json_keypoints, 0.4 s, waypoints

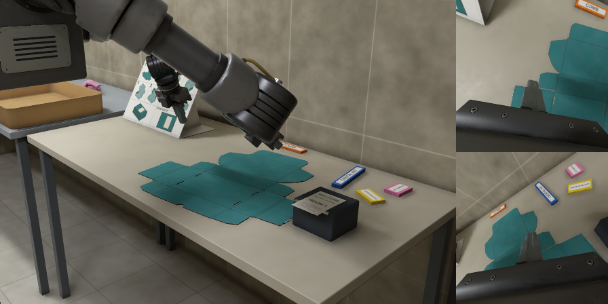R 678 -160 938, 77 10 -62, -11 -95 -29, 0. L 653 231 935, 40 5 -91, 12 -99 0, 0. Base. Camera -260 -966 1353, 64 69 -34, 73 -68 0
{"right": {"points": [584.7, -171.3, 1013.0, 678.8, -150.2, 941.0, 676.5, -169.2, 935.2]}, "left": {"points": [604.3, 224.5, 1044.2, 653.9, 220.7, 934.5, 651.4, 240.5, 934.5]}, "base": [0.0, 0.0, 0.000]}

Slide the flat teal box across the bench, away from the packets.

{"right": {"points": [604.6, -212.1, 1010.6, 695.7, -190.8, 934.8, 698.0, -210.8, 934.7]}, "left": {"points": [604.0, 224.6, 1044.2, 653.6, 220.6, 934.5, 651.1, 240.8, 934.5]}}
